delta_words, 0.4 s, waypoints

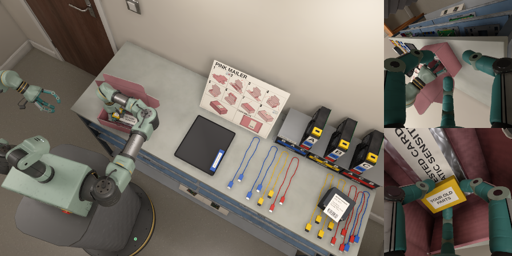R -426 1455 743, 0 100 0, -99 0 -17, 45, tips 0 -31 146, 25 14 146, -28 15 146. L -725 1334 729, 67 70 -25, -65 71 25, 50, tips 0 33 147, 28 -16 146, -28 -16 146. Base. Camera 1492, 0 91 41, 100 0 0

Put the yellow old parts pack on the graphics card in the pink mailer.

R right 0 tipaway 0 open 4t500497500i502501500m498502500 L right 0 tipaway 0 open 1t500500500i500500500m500500500 B500500500
